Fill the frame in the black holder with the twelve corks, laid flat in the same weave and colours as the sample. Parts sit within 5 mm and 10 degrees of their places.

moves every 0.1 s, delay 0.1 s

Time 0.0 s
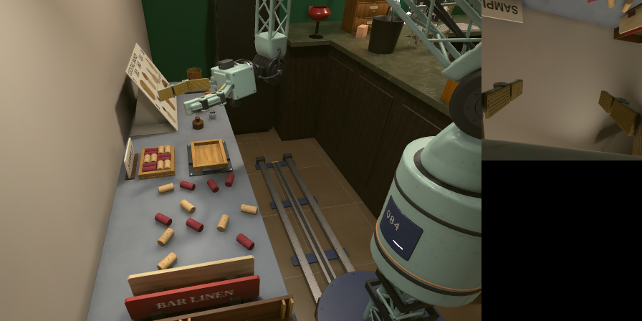C535 R451583436418508443555484418176e530460474

hold
R500498500
R500491500e500491500
R500483500e500482500
R500477500e501476499
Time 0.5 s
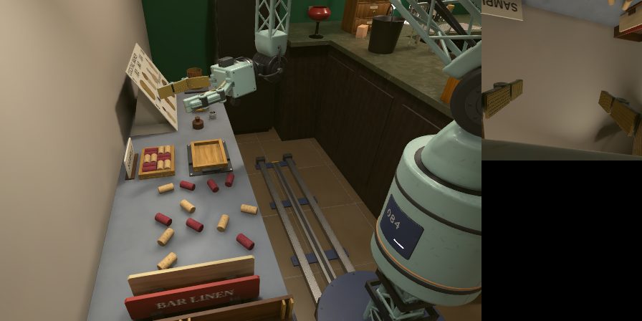C535 R451580436418508443555484418176e530458474

R500475500e502475498
R500475500e502475498
R500478500e501478499
R500481500e500481501
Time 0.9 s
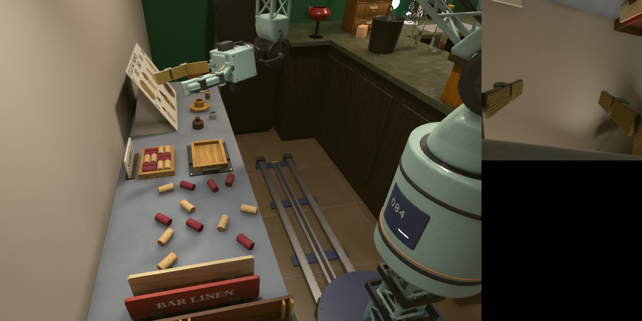C535 R451569436418508443555484418176e531445473

R500483500e498483502
R500488500e496488504
hold
hold
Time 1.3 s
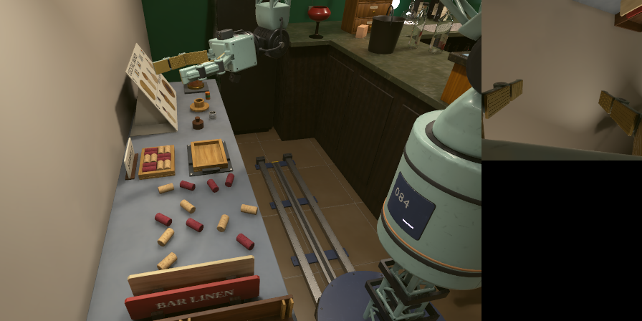C535 R451564436418508443555484418176e530439474

hold
hold
hold
hold
B500497500
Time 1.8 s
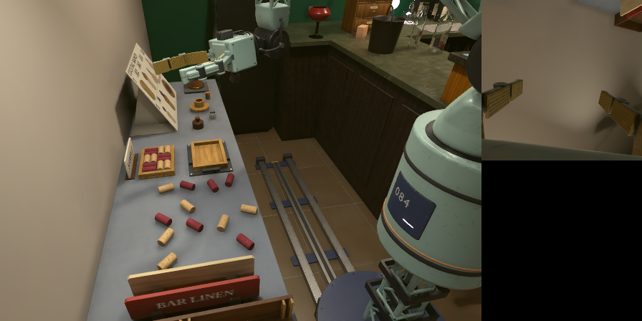C535 R451564436418508443555484418176e530440474

B500493500
B500488500
B500483500
B500478500
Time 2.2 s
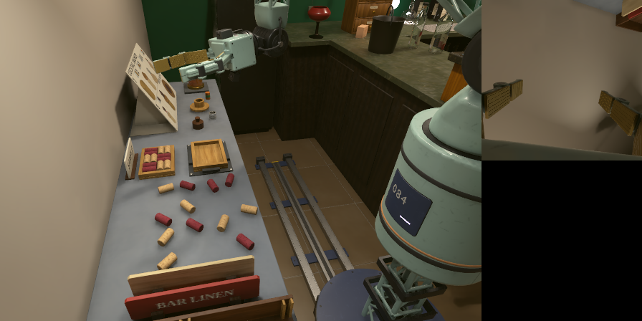C535 R450564440418508443555484418176e529440479

B499474500
B499470500
B500466500
B500461500
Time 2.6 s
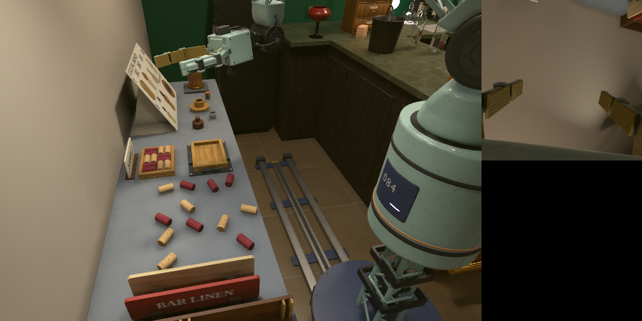C535 R448564453418508444555484418176e527440492

B500458500
B500454500
B499451500
B499448500
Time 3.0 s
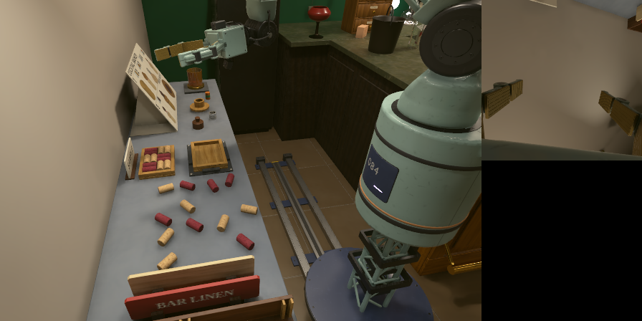C535 R444564472418508443555484418176e523440511

B500445500
B500442501
B499439501
B499437500
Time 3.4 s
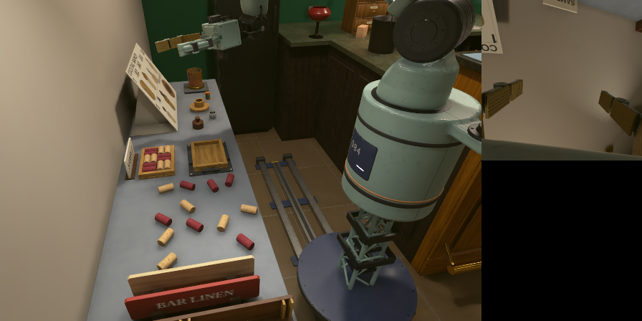C535 R439564497418508443555484418176e518440536

B499435500
B499433500
B500432500
B499431500
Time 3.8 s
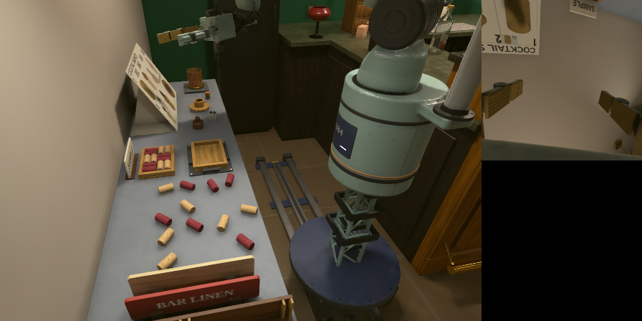C535 R435563522418508443555484418176e514440557

B499430500
B499429500
B499429500
B500429500
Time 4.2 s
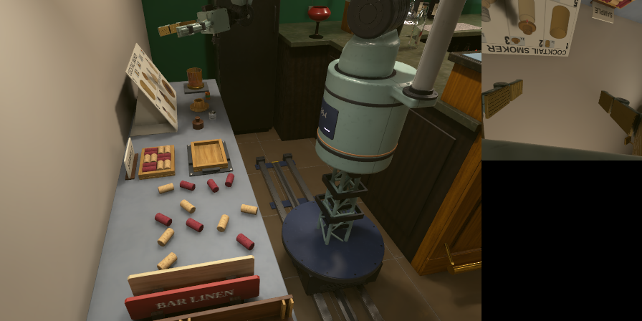C535 R428563556418508443555484418176e507440595

B499430500
B499430501
B499431500
B499433500
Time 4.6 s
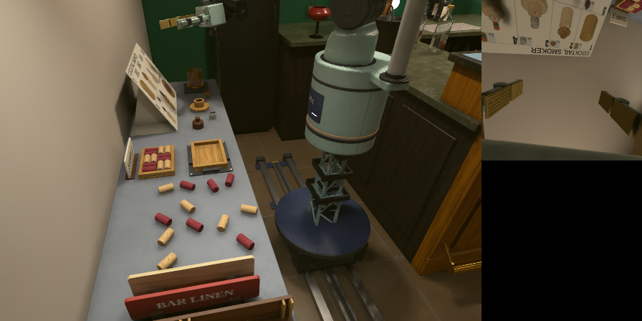C535 R423563582418508443555484418176e503440617

B500435500
B499437500
B499438501
B499441500
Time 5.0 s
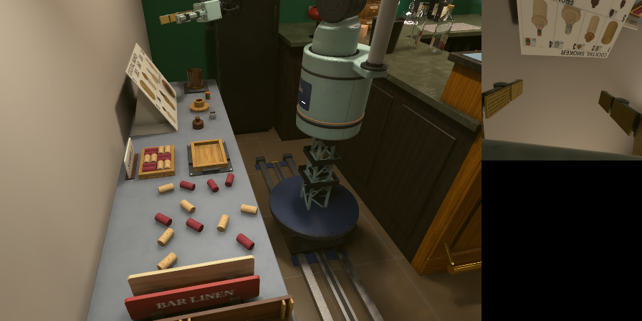C535 R418564610418508443555484418176e497440646

B499444500
B500447500
B499450500
B499453500
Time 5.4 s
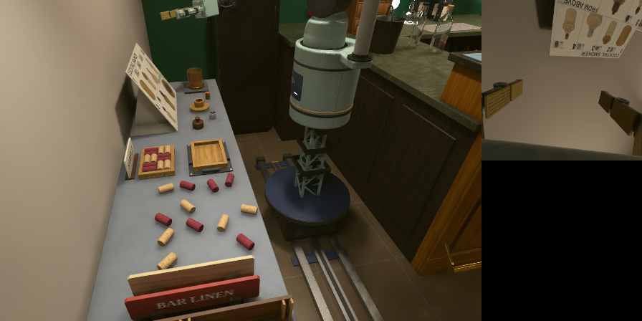C535 R413564636418508443556484418176e492440675

B500457500
B500461500
B499464500
B499468500
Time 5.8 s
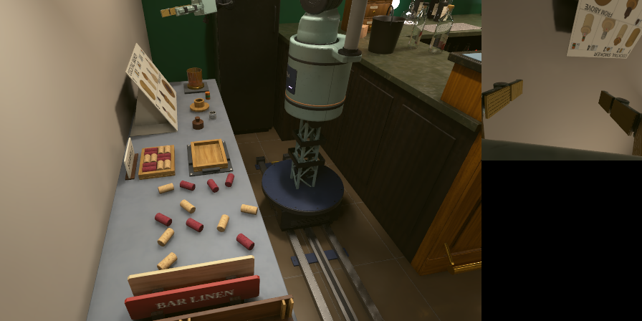C535 R410564652418508443556484418176e489440689

B500473500
B500478500
B500482500
B500487500
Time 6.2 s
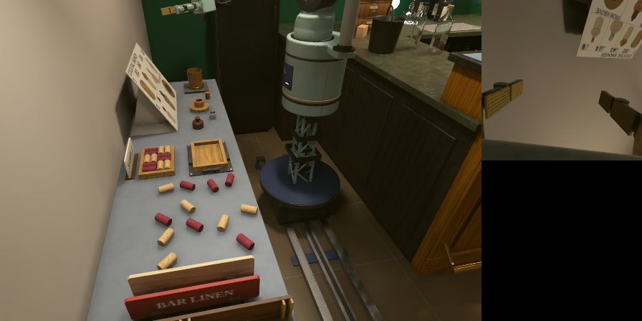C535 R408564663418508443556484418176e487440701

B500491500
hold
hold
hold
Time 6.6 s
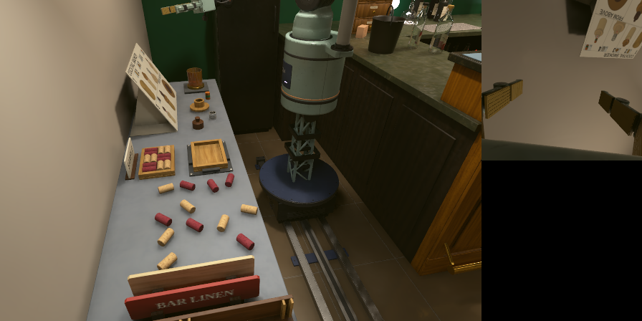C535 R407564666418508443556484418176e486440705

hold
hold
hold
R502501490501499498497
R503503478503497497492
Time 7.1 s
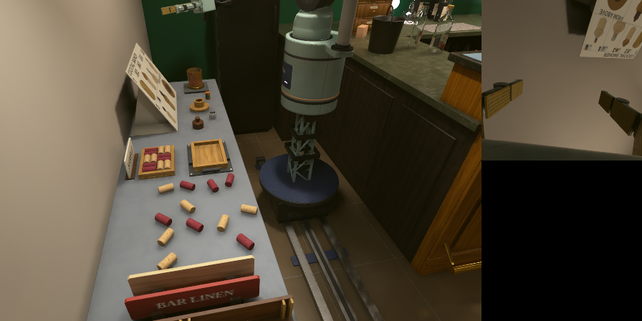C535 R407564666418508443555484418176e486440705

R505504468504496496500
R506506461505495494492
R508506451507492493500
R509508440509490493491
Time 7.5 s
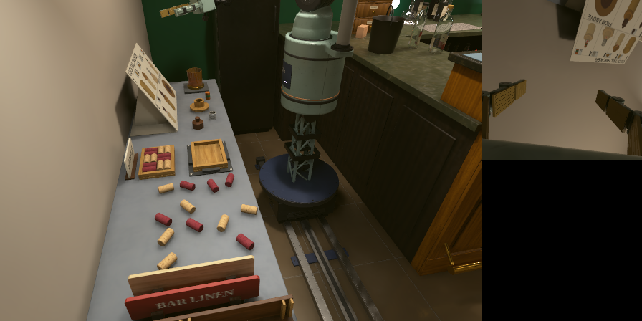C535 R410566650423517439559485421160e483433693

R510511434511488493500
R512511432512486493492
R511510434512486494500
R510510437512485495491
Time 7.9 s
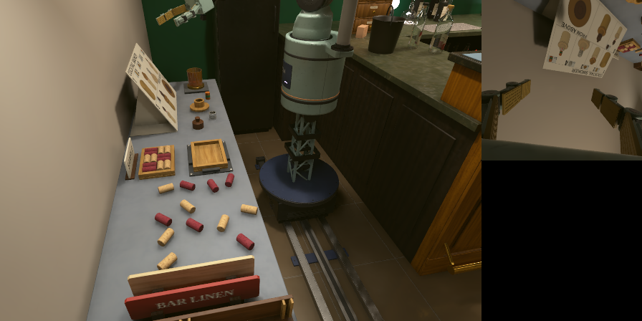C535 R414570622436534431571491430144e479424671

R510510439513485496500
R510511440513484497491
R511510440513484499500
R509511441513484500491
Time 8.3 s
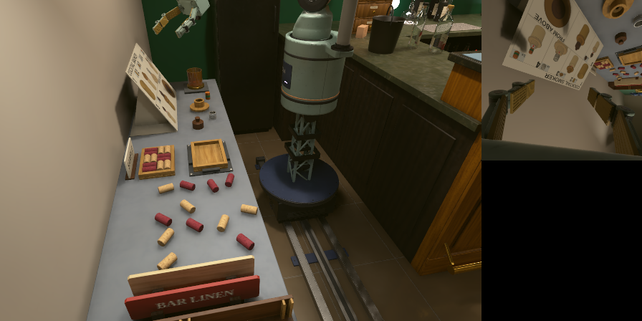C535 R418574598451547426583499444128e478418654

R510510441512484501500
R509510443512484501500
R509510445512484502491
R510509445512484503500
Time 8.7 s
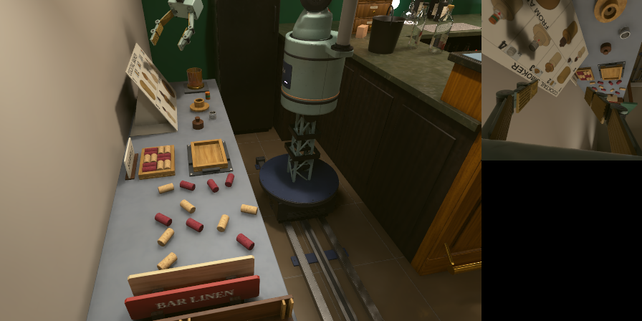C535 R423580572468560427594509467119e477414631

R509511445512484504491
R509511444512484505500
R509510444511484506490
R510510445511484507500
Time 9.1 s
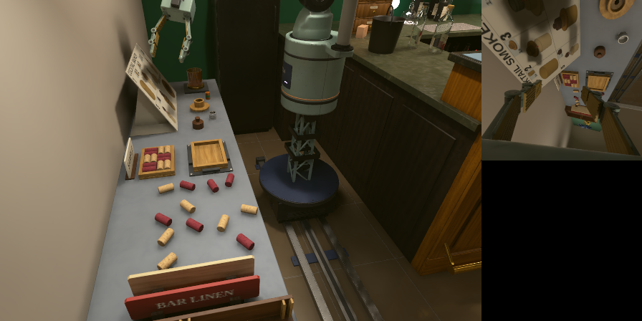C535 R427584548482571432598518493101e479412608

R509511445511484507490
R509511444510484508500
R509512443510483509500
R510512443510483510490
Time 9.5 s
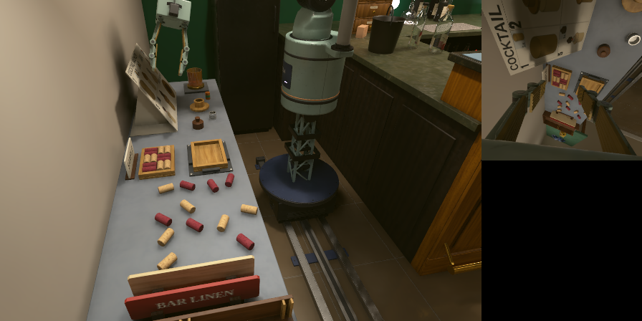C535 R431590520491582443593528525083e484413581

R509512443509483511500
R509513442509483511489
R509513440509483512500
R510513438509483513489
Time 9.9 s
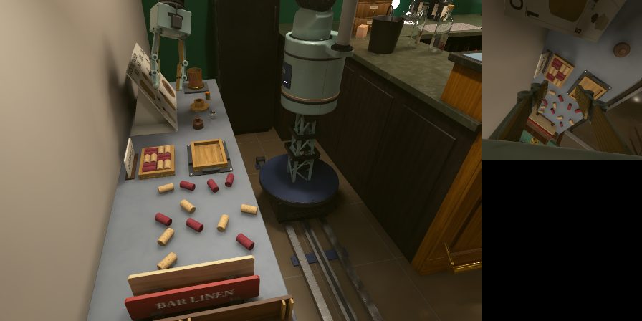C535 R435595498492587452579535550065e488416564

R510513439508483514500
R509513439508483515488
R508514438507483516500
R508514435507482517487
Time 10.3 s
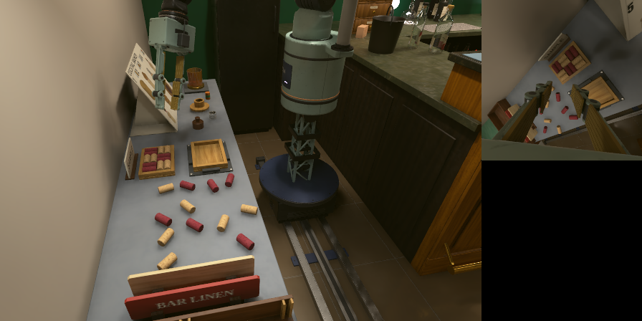C535 R440603468485592463551540576043e497424537

R508514436507482517500
R506511439506484516497
R504507448504487514500
R502505454503488512500
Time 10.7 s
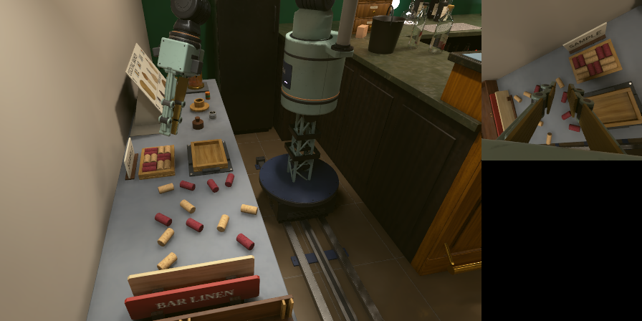C535 R445610443473590467519539590031e505434517

R502505454502488512500
R504510448503486515500
R505512440503484518500
R507517436503482520500
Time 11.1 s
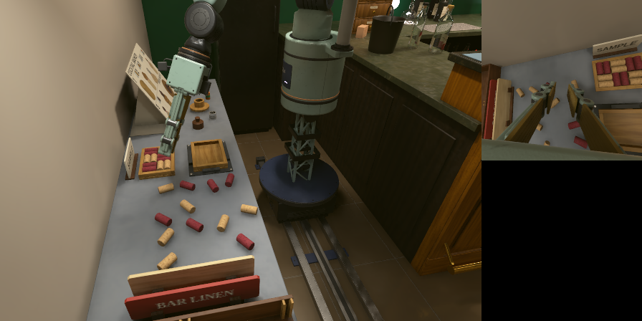C535 R447615422463586465493535593031e512444503

R508520434502480522500
R508520436501480522500
R508520440500480521500
R507522442499479521500
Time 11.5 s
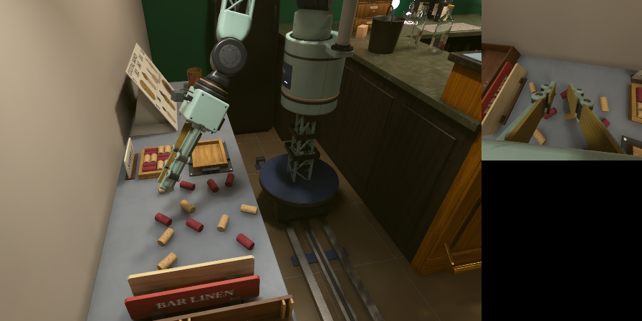C535 R451623394450575457457522588031e520462486

R508524444497478521500
R507525452496480520500
R505523462496482517500
R503519474497486512500
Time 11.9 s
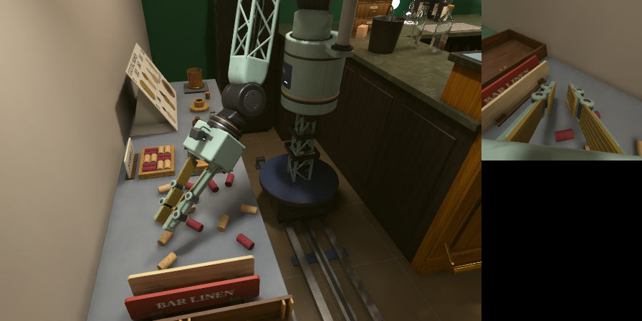C535 R455633371446560441429506570031e523482475

R500516485497490508500
R499509494498494504500
R498505501
hold
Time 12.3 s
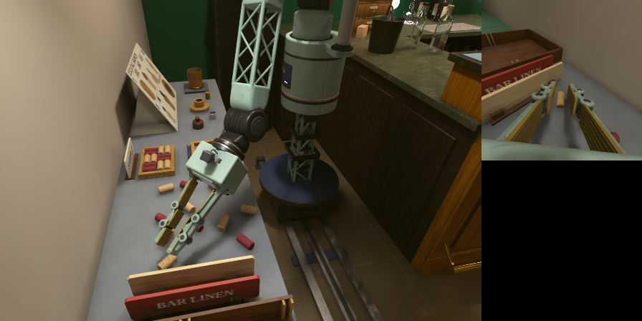C535 R456638364448553434421499561031e521489473

hold
hold
R499500500
hold
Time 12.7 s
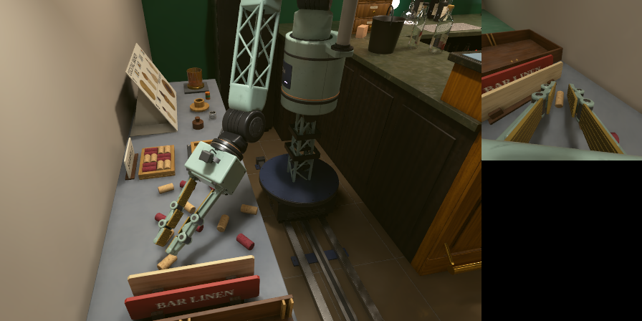C535 R456638365448553433421500561031e521489473

R498500500
hold
hold
hold
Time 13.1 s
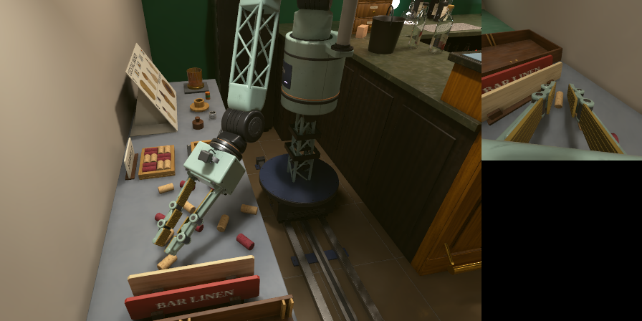C535 R455638365448553433421500561031e520489473

R504503503
R506507505500499500500
R504510503
R501512501
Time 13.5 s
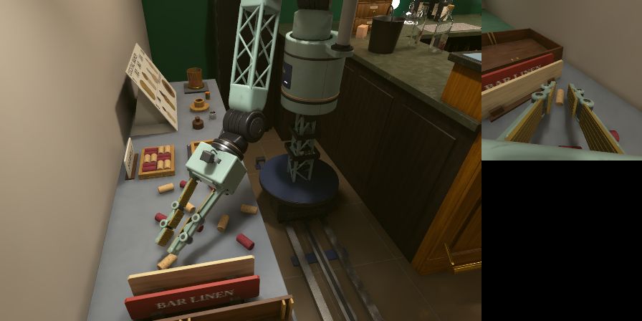C535 R457639366449553433420500560031e521489473

R500513500
R500513500
R500513500
R500511500
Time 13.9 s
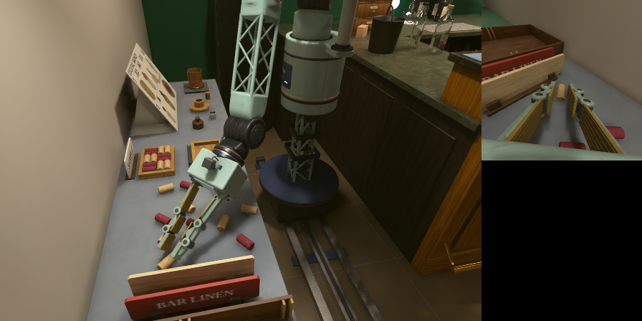C535 R457645366449553433420500560031e520494472

R500506500
R500503501
hold
R500500500500500500486
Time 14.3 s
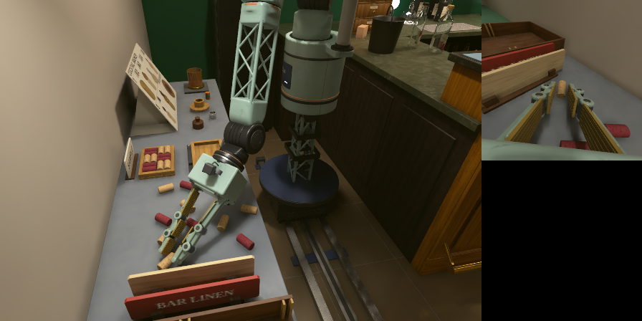C535 R457648367449553433420500560031e520497471

R500500500
hold
hold
hold
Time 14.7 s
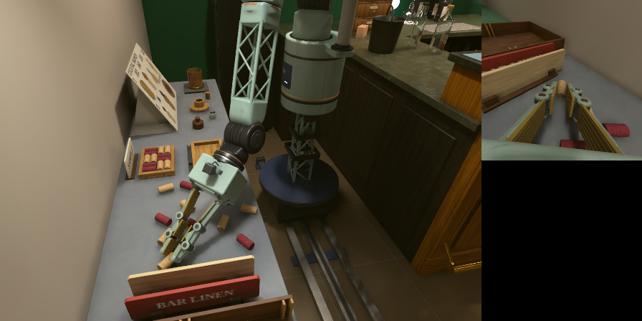C535 R457648367449553433420500560022e520497471

hold
hold
hold
R501500500
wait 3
R500491500500497500500
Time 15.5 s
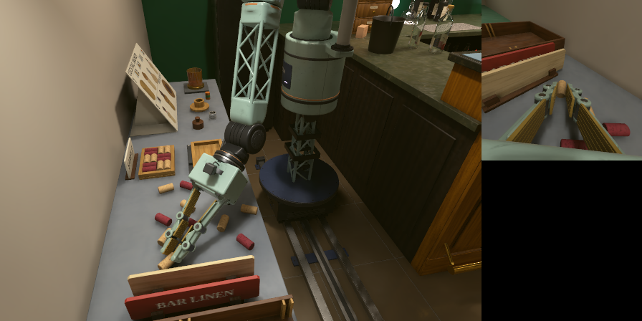C535 R457648367449553433420500560022e520497471

R500482501500493500500
R501480504500488499500
R504483506500483499500
R507488509499479499500
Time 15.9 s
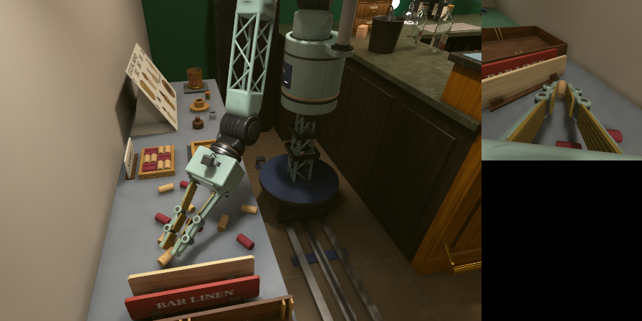C535 R457642367454553429415499553022e517491474

R509493510499478498500
R510498511499477498500
R511501511500476498500
R511503511500476498500
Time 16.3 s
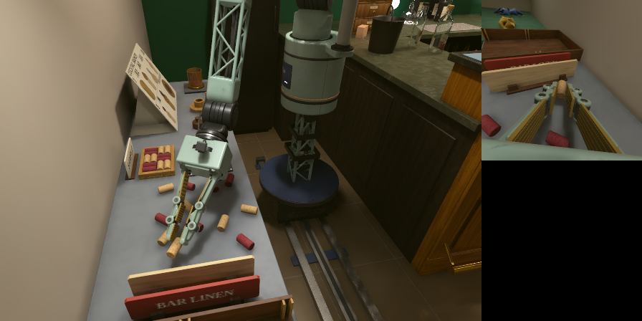C535 R462639372479553418403498524022e502486484

R509508509500476498500
R507514508499477498500
R503516505499483498500
R500515503499489498500
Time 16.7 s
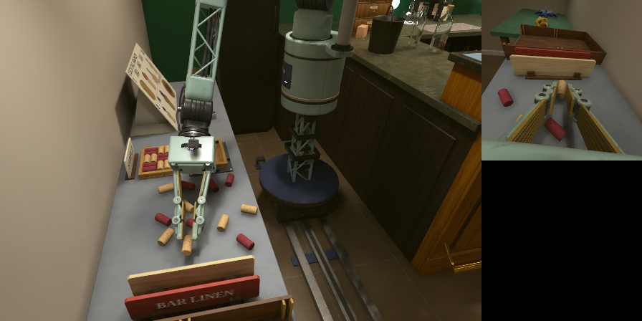C535 R465642375503554416400498496022e492490489

R500512502
R499509500
R500506500
R500504500500500500510
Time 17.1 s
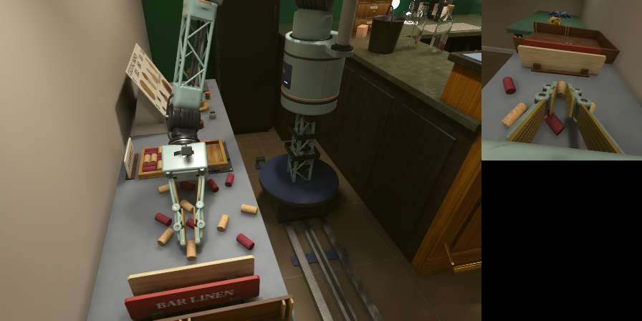C535 R465648376512553416401500486022e486498490

hold
hold
hold
hold
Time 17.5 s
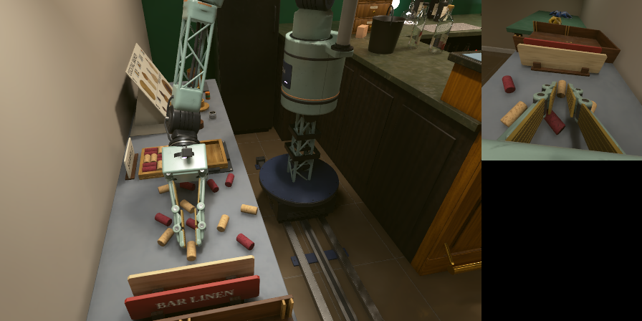C535 R465648376512553416401500486032e486498490

hold
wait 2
R500492500500504500500
R500484500500508500500
R502483499501513501500
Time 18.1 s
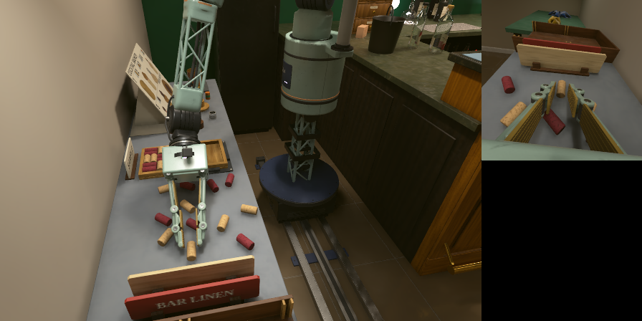C535 R465647376510552416401500488032e487497489

R502488498501518501500
R504492499501521501528
R502491500500521501500
R502492499500521501500
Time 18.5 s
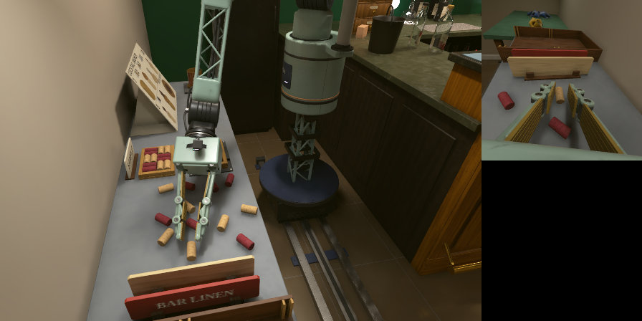C535 R466641376488553416401501515035e501486484

R502492499501522501500
R503492498501523501500
R502492498501523501500
R502494498501522502500
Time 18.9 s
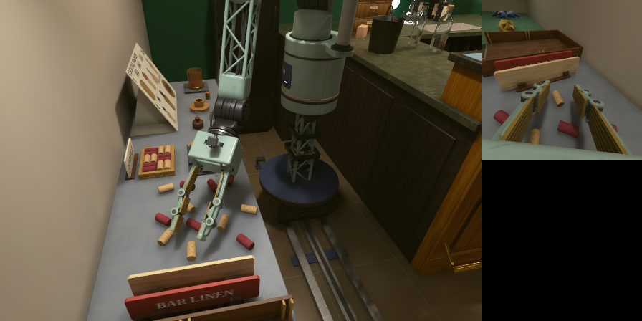C535 R467637375464553423410502543060e517482478

R503492498501522502500
R503492497501522502500
R503493496501522501500
R503496495501521501500
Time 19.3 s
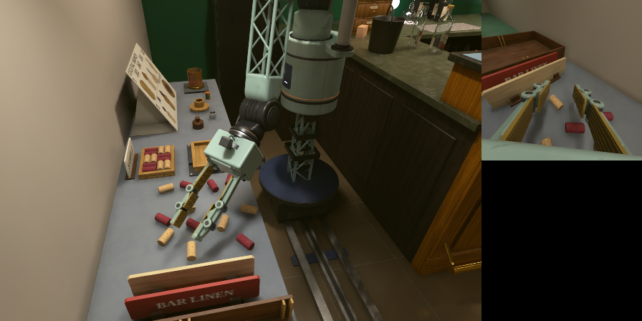C535 R467634374446553435424501565060e528481473

R503498494501521502500
R503500493501521502500
R504504493501521501500
R503506494501522501500
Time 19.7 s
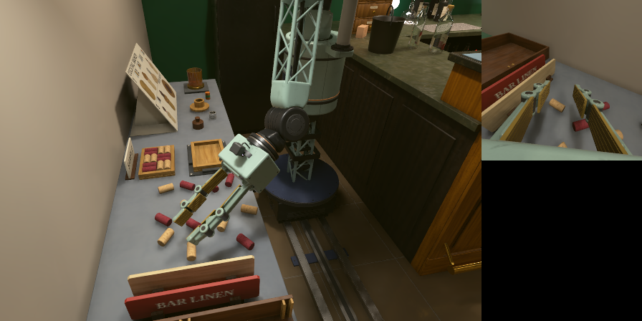C535 R468633371428553456448501586060e544488466

R502509495501522501500
R502511496500523501500
R502511498500522502500
R503508498500513502500
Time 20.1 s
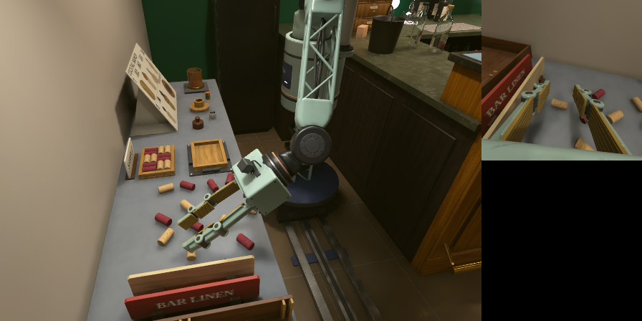C535 R468637369418554482479501598060e552504460

R502503499500504501500
hold
hold
hold
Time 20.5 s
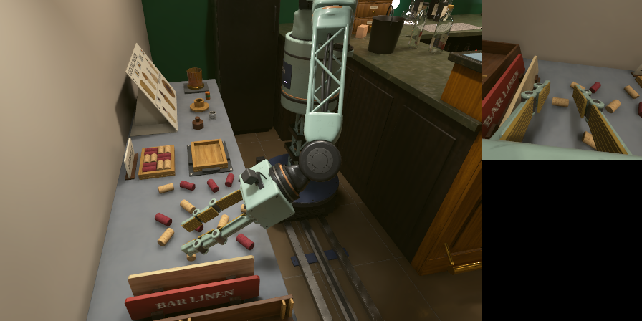C535 R469638369416553488486500599060e553508459

R500502501
R499509501
R499516502
R499518501500499500500
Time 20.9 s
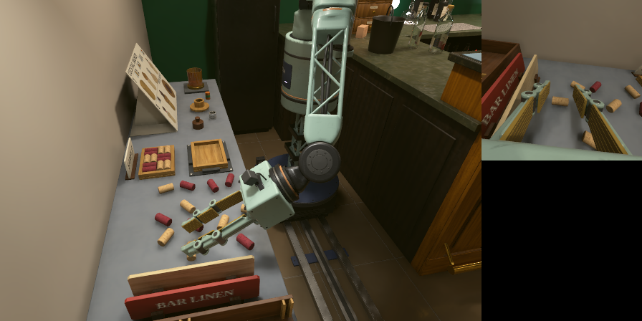C535 R469641369416553488486500599060e553510459

R500513500
R500507500
hold
R500500500500500500500
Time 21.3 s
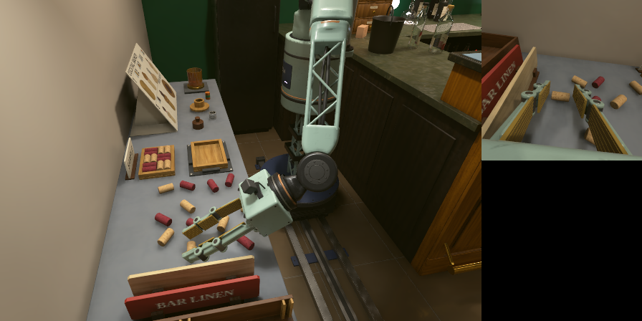C535 R468646370416553488485500599060e553513458

R500500500500500500479
hold
hold
hold
hold
